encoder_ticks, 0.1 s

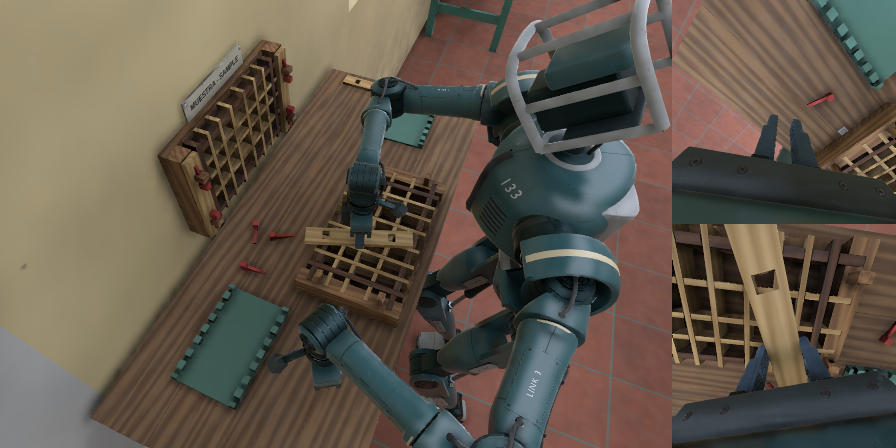R joints 78 16 -83 104 -100 97 82, 383 -1 148, -1 0 -100, -7 100 0, 41. L joints 93 70 -96 109 -90 87 -126, 421 340 172, 0 0 -100, 26 -97 0, 18. Torso joints 413. Base. Camera 376 612 1039, 6 -58 -81, -99 -12 1
2933,2234,1104,3234,909,3147,2986,41,3110,2843,961,3288,1028,3041,614,18,413,0,0,2048

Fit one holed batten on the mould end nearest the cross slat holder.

2933,2102,1100,3107,888,3145,3127,31,3110,2844,961,3289,1028,3041,615,18,413,0,0,2048
